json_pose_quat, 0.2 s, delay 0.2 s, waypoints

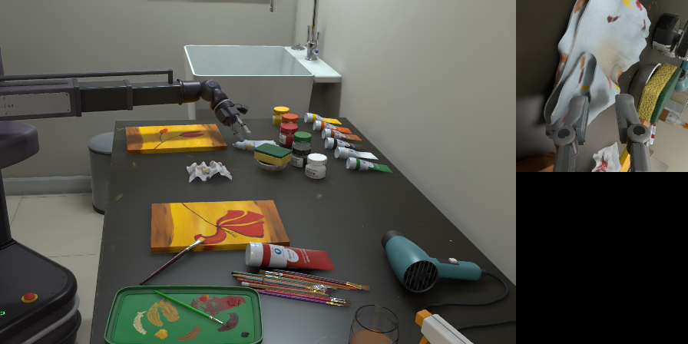R 647 587 36, 81 -11 -57, 58 10 81, 20. Camera 1590 -787 666, -49 77 -41, 83 56 5
{"arm": {"position": [0.647, 0.587, 0.036], "rotation": [0.375, 0.613, 0.641, 0.271], "gripper": 0.020}}

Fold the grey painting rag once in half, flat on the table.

{"arm": {"position": [0.645, 0.588, 0.037], "rotation": [0.377, 0.612, 0.639, 0.275]}}
